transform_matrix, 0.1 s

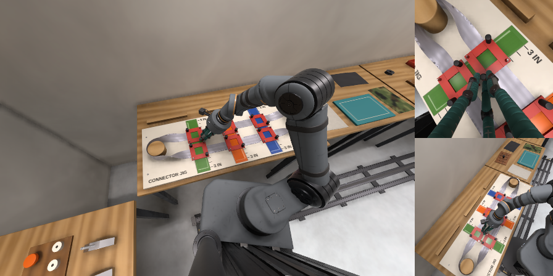R 400 234 26, 3 45 -89, 92 34 21, 18. Base. Camera 7 175 671, 52 5 -86, 9 -100 0
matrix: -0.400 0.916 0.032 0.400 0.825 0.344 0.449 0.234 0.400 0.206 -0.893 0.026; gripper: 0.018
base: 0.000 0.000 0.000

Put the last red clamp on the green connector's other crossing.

matrix: -0.400 0.916 0.033 0.400 0.825 0.344 0.449 0.235 0.400 0.206 -0.893 0.024; gripper: 0.029
